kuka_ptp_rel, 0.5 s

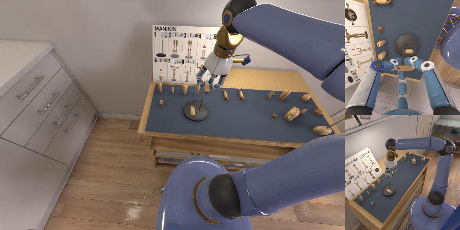R joints -99 -26 -69 102 -28 79 -123, 436 45 211, 16 3 -99, -91 39 -14, 16, tips 0 -10 146, 10 6 146, -24 14 147. Torso joints 370. Base. Camera 12 158 583, 57 5 -82, 9 -100 0

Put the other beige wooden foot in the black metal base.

PTP_REL {A1 10.33, A2 -7.55, A3 7.57, A4 15.02, A5 -6.07, A6 -16.80, A7 3.90}
GRIP(12.9)
SET_thumb({thumb_x 0.0, thumb_y 1.0, thumb_z -0.3})
SET_index({index_x -3.0, index_y -0.4, index_z 0.8})
SET_middle({middle_x 1.5, middle_y 0.0, middle_z -0.4})
